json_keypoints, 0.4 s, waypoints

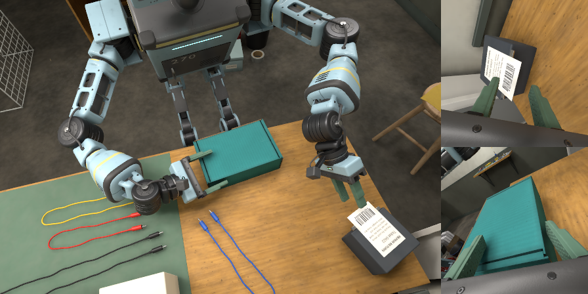R 568 -78 75, -21 94 -27, 95 13 -27, 90. L 786 220 102, 75 18 -64, -62 -15 -77, 45. Base. Camera 892 -125 763, -49 11 -87, 32 94 -7
{"right": {"points": [592.8, -191.0, 108.2, 515.4, -85.5, 90.4, 620.4, -71.1, 60.2]}, "left": {"points": [696.5, 198.4, 179.1, 765.6, 215.1, 77.1, 806.2, 224.9, 127.0]}, "base": [0.0, 0.0, 0.000]}

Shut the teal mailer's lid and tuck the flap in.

{"right": {"points": [592.8, -190.9, 103.6, 515.3, -85.5, 85.3, 620.5, -71.1, 55.4]}, "left": {"points": [696.8, 197.7, 179.1, 765.7, 214.9, 77.1, 806.3, 225.0, 127.0]}, "base": [-0.2, 0.2, 0.001]}
